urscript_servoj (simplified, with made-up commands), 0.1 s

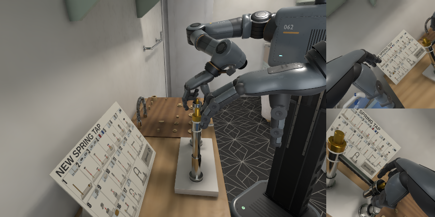R joints 66 61 -78 127 43 -97 116, 534 -148 256, 1 -2 -100, 82 -58 2, 33, tips 16 12 123, 26 79 125, 6 44 75, -13 40 66. L joints 58 50 -28 77 91 -67 -29, 717 188 387, 15 -21 -97, -55 79 -26, 96, tips 17 13 122, 29 -106 123, 6 -107 125, -18 -107 121. Torso joints 777. Base. Camera 983 374 570, -46 -78 -42, -85 53 -6
right: servoj([1.1595, 1.0728, -1.3576, 2.2182, 0.7493, -1.6955, 2.0252])
right: rq_move(169)
right: set_thumb([0.016, 0.012, 0.123])
right: set_index([0.026, 0.079, 0.125])
right: set_middle([0.006, 0.044, 0.075])
right: set_ring([-0.013, 0.040, 0.066])
left: servoj([1.0068, 0.8687, -0.4842, 1.3519, 1.5890, -1.1744, -0.5098])
left: rq_move(0)
left: set_thumb([0.017, 0.013, 0.122])
left: set_index([0.029, -0.106, 0.123])
left: set_middle([0.006, -0.107, 0.125])
left: set_ring([-0.018, -0.107, 0.121])
set_torso([0.777])
set_base([0.000, 0.000, 0.0000])

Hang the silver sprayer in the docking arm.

right: servoj([1.1605, 1.0659, -1.3589, 2.2101, 0.7479, -1.6943, 2.0249])
right: rq_move(173)
right: set_thumb([0.017, 0.014, 0.123])
right: set_index([0.027, 0.079, 0.125])
right: set_middle([0.006, 0.044, 0.074])
right: set_ring([-0.013, 0.041, 0.066])
left: servoj([1.0081, 0.8673, -0.4849, 1.3491, 1.5889, -1.1746, -0.5109])
set_base([0.000, 0.000, -0.0003])
